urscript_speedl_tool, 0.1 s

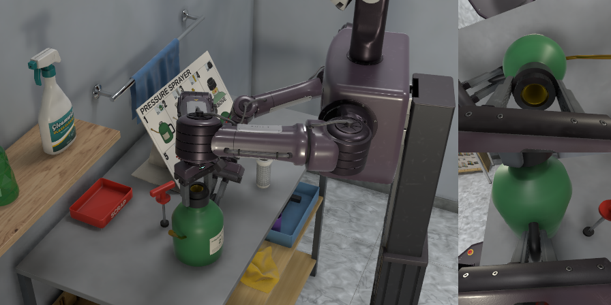R -38 1330 1558, -32 66 -68, -91 0 42, 16. L -78 1238 1475, 0 100 0, -73 0 -69, 66. Base. Camera 2220, 0 60 80, 100 -1 0

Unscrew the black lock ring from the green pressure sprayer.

speedl(in_tool([0.000, 0.000, 0.000, 0.00, 0.00, 0.00]), a=5) # right
rq_move(255) # right
speedl(in_tool([-0.002, 0.002, -0.012, 0.00, 0.02, -0.76]), a=5) # left
rq_move(124) # left
set_base([0.000, 0.000, 0.00])
